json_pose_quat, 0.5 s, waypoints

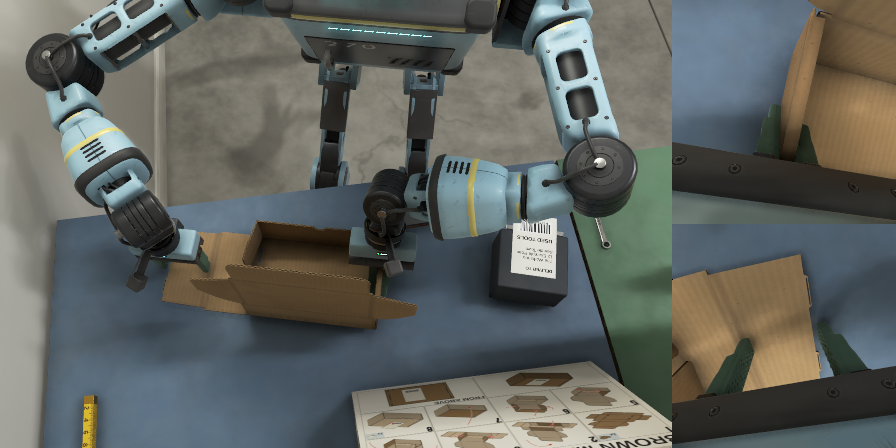R 496 -320 15, 0 6 -100, 0 -100 -6, 71. L 503 44 24, 44 0 -90, 1 -100 1, 9. Base. Camera 836 38 1098, -38 -7 -92, -13 99 -3
{"right": {"position": [0.496, -0.320, 0.015], "rotation": [0.032, -0.999, 0.001, 0.002], "gripper": 0.071}, "left": {"position": [0.503, 0.044, 0.024], "rotation": [0.002, 0.974, 0.007, 0.228], "gripper": 0.009}, "base": [0.000, 0.000, 0.000]}

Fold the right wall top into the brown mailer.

{"right": {"position": [0.498, -0.311, 0.022], "rotation": [0.037, -0.999, -0.004, 0.000], "gripper": 0.070}, "left": {"position": [0.503, 0.045, 0.016], "rotation": [0.001, 0.970, 0.007, 0.244], "gripper": 0.000}}
